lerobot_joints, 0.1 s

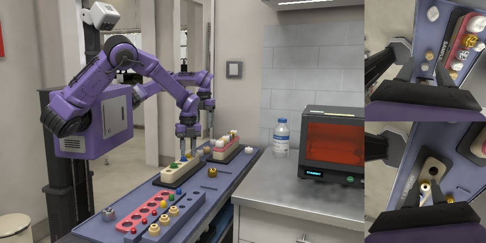R joints 141 -8 46 97 -11 -61 138, 415 53 70, -1 0 -100, 88 47 -1, 30. L joints 131 70 61 119 -37 -113 -18, 428 289 138, 0 0 -100, 98 -18 0, 55. Torso joints 748. Base. Camera 716 -1052 445, -28 94 -21, 96 28 -1
{"right_j1.pos": 141.5, "right_j2.pos": -8.5, "right_j3.pos": 45.8, "right_j4.pos": 97.3, "right_j5.pos": -10.7, "right_j6.pos": -61.5, "right_j7.pos": 138.3, "right_grip.pos": 32, "left_j1.pos": 130.5, "left_j2.pos": 69.7, "left_j3.pos": 61.5, "left_j4.pos": 118.5, "left_j5.pos": -36.6, "left_j6.pos": -113.0, "left_j7.pos": -17.6, "left_grip.pos": 59, "t1.pos": 748.2, "forward.pos": 0.0, "left.pos": 0.0, "turn_left.pos": 0.0}

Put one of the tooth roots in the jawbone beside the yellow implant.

{"right_j1.pos": 141.4, "right_j2.pos": -8.6, "right_j3.pos": 45.7, "right_j4.pos": 97.4, "right_j5.pos": -10.8, "right_j6.pos": -61.1, "right_j7.pos": 138.3, "right_grip.pos": 32, "left_j1.pos": 130.5, "left_j2.pos": 69.7, "left_j3.pos": 61.5, "left_j4.pos": 118.6, "left_j5.pos": -36.6, "left_j6.pos": -113.0, "left_j7.pos": -17.5, "left_grip.pos": 59, "t1.pos": 748.3, "forward.pos": 0.0, "left.pos": 0.0, "turn_left.pos": 0.0}
